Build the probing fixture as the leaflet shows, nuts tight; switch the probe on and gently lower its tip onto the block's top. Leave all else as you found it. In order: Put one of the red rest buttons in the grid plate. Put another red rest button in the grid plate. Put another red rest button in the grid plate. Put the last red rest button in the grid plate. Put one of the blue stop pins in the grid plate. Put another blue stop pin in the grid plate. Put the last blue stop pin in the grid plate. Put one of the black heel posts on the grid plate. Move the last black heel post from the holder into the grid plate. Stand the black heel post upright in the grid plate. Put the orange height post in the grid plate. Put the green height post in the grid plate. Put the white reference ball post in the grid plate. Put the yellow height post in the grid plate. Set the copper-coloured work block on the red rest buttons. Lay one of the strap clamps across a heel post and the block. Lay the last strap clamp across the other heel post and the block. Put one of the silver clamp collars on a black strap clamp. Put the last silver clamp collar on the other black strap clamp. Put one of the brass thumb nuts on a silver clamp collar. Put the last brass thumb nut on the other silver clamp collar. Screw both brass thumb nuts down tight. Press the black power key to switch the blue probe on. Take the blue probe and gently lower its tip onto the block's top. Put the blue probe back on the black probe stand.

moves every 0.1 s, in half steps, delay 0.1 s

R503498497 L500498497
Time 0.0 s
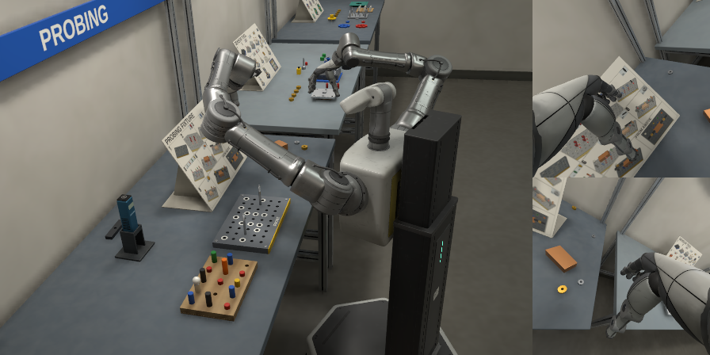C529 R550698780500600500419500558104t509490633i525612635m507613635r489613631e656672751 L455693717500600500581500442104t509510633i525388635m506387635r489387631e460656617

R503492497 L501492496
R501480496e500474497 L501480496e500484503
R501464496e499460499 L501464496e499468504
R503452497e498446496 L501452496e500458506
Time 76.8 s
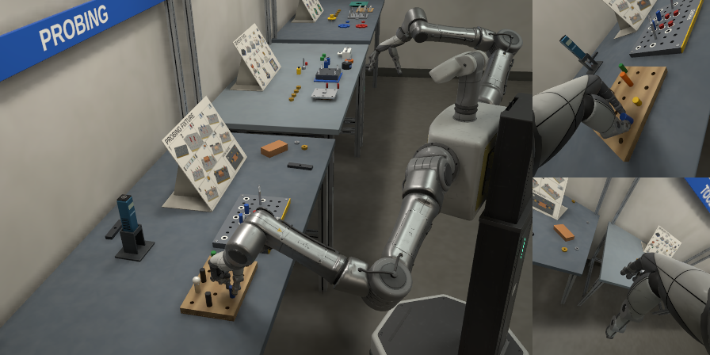C529 R613677781500600500418500558104t509490633i525612635m507613635r489613631e718652753 L466739528500600500563500423004t516465634i517436635m507453579r489457570e562714496

Lt501488497i501510497m500500497r500500497
Lt501489497m500500497r500500497
L501498501t500490497m500500497r500500497
L503496503t501490497m500500497r500500497
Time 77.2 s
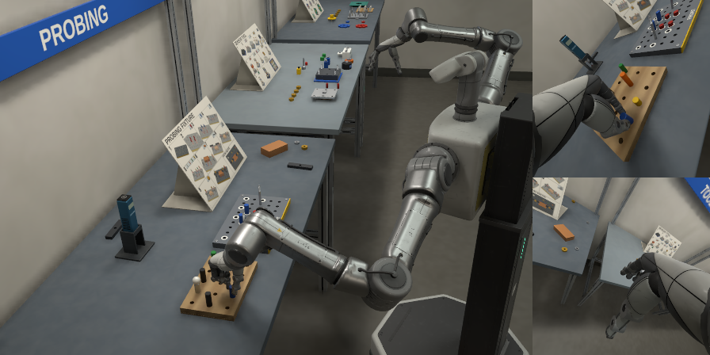C529 R613677781500600500418500558104t509490633i525612635m507613635r489613631e718652753 L466739528500600500563500423003t516463634i517436635m507452575r489457566e562714496

Lt501490497m500500497r500499497
Lt501490497m500500497r500499497
Lt501490497m500500497r500499497
Lt501490497m500500497r500499498
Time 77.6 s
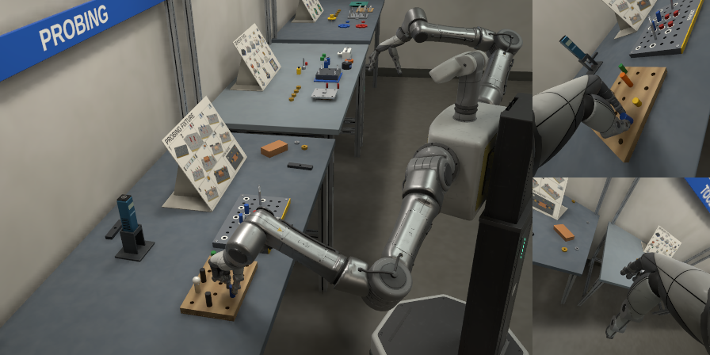C529 R613677781500600500418500558104t509490633i525612635m507613635r489613631e718652753 L466738528500600500563500423003t516464634i517437635m507452572r489456563e562714496

L503492500t501490497m500500497
L503480500t501490497m500499497r500498499
L503464506500502500500t501490497
L505450518500504500500t501490497
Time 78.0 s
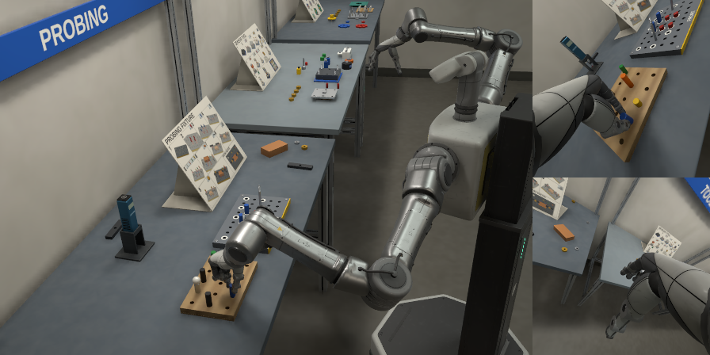C529 R613677781500600500418500558104t509490633i525612635m507613635r489613631e718652753 L466736528500600500563500423004t516464634i517437635m507452568r489454561e561713496

L511448542500510500500t501490497
L516456571500518500500t501490497
L519468590500522500500t501490497
L519478595500522500500t500489497
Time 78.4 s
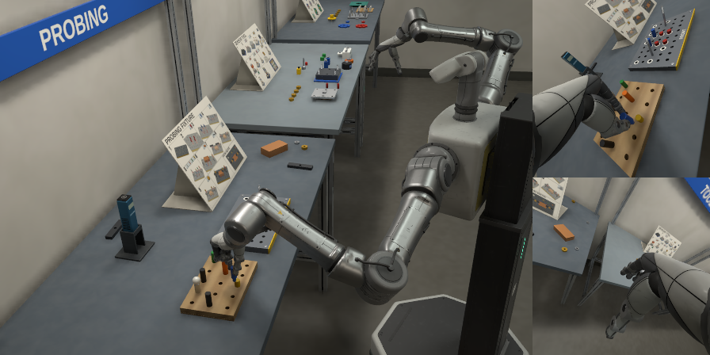C529 R613677781500600500418500558104t509490633i525612635m507613635r489613631e718651753 L468726540500600499555500417004t516464634i517437635m507451567r489453560e557708498

L520486597500524500500t500489497
L522490601503526500500t500490497e470484516
L520494600503524500500t500490497
L520498600503524500500t500490497
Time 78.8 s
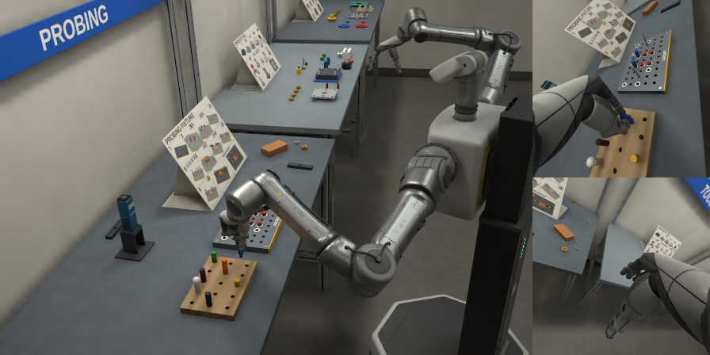C529 R613678781500600500418500558104t509490633i525612635m507613635r489613631e718652753 L472724562500600499539499408004t516464634i517437635m507451567r489453560e550705501

L522502601503524500500t500489497
L522504601503524500500t500489497
L522508598503524500500t500489497
L520512597503524500500t500490497
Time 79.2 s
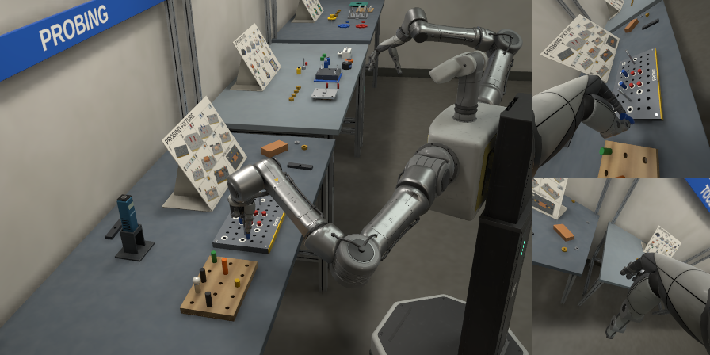C529 R613677781500600500418500558104t509490633i525612635m507613635r489613631e718652753 L477725584500600499522499402004t516463634i517437635m507451567r489453560e541702507

L519516593501524501500t500490497
L517522583501520501500t500489497
L513528560503514500500t500489497
L509532532503508500500t500489497
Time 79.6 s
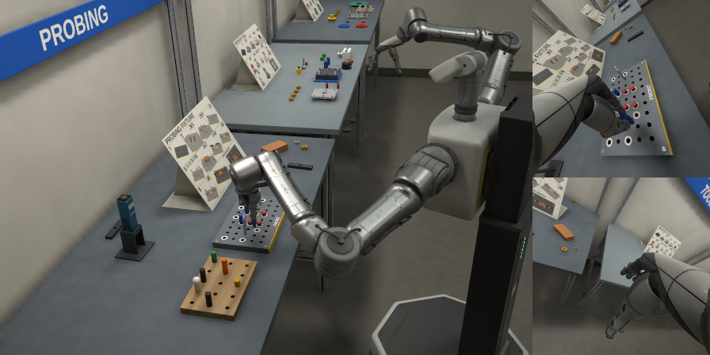C529 R613678781500600500418500558104t509490633i525612635m507613635r489613631e718652753 L480729603500600498506498400004t516463634i517436635m507451567r489453560e533705516

L503526511t500489497
Lt500489497
L503500500501500501500t500489497
L503498500t500489497
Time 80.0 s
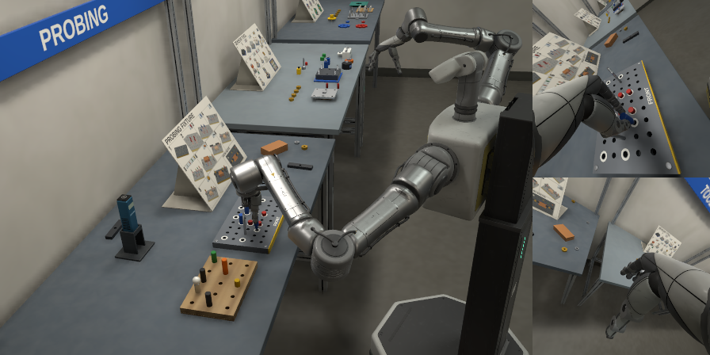C529 R613677781500600500418500558104t509490633i525612635m507613635r489613631e718652753 L481734605500600499504499400004t516463634i517436635m507451567r489453560e533708517

Lt500489497
Lt500489497
Lt500490497
Lt500490497
Lt500490497
L503500500t500490497
L501502501t500490497
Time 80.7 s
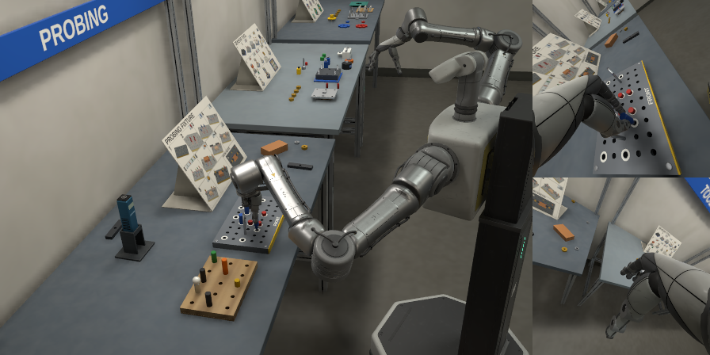C529 R613678781500600500418500558104t509490633i525612635m507613635r489613631e718652753 L481734605500600500504500400004t516464634i517437635m507451567r489453560e533708517

L501506501t500490497
L503506500t500490497
L501508499t500490497
L501510499t500490497
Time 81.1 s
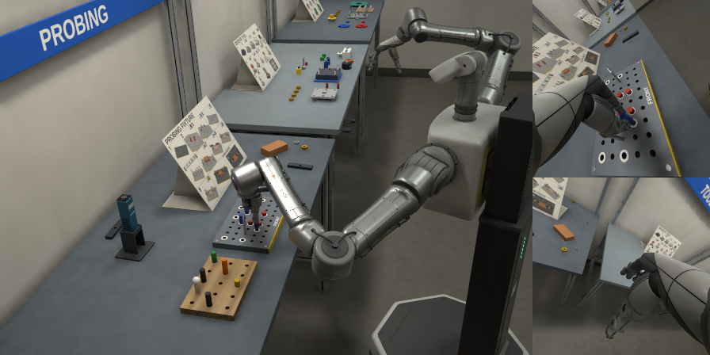C529 R613678781500600500418500558104t509490633i525612635m507613635r489613631e718652753 L481736606500600500504500400004t516464634i517437635m507451567r489453560e533709517

L501510499t500490497
L503510500t500490497
L503510500t500495498i501505498
L501506499t500499500i500501500
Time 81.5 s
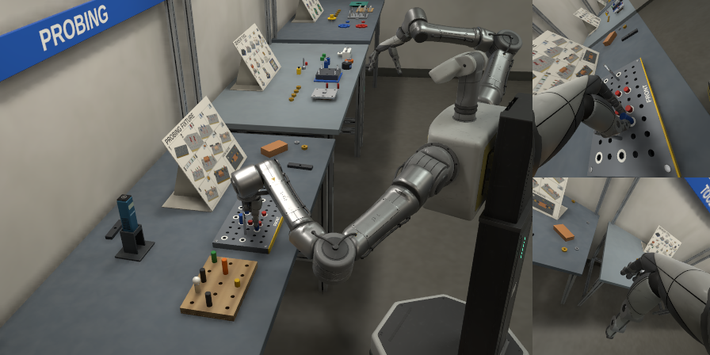C529 R613678781500600500418500558104t509490633i525612635m507613635r489613631e718652753 L481738606500600499504499400004t516464634i517436635m507451567r489453560e534710517

L501502499t500501500i500499500
L501500499
Lt500501500i500499500
Lt500501500i500499500
